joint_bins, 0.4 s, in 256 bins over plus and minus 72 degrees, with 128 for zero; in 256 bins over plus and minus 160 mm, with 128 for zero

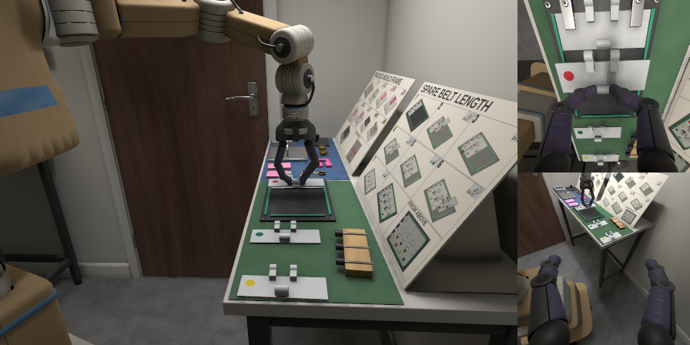R joints 33 59 -31 145 -50 -6 168, 313 -99 242, 27 85 -46, 96 -29 4, 126, tips 0 -74 146, 0 74 147. L joints 95 62 -116 74 -69 8 -58, 385 530 57, 0 -1 -100, 95 33 0, 13, tips 0 15 145, 0 -15 146. Torso joints 571. Camera 623 -167 347, -41 84 -34, 91 42 -6

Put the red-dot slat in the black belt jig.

128 128 128 128 128 128 128 255 128 128 128 128 128 128 126 129 127 124 131 129 124 0 128 128 128 128 128 128 128
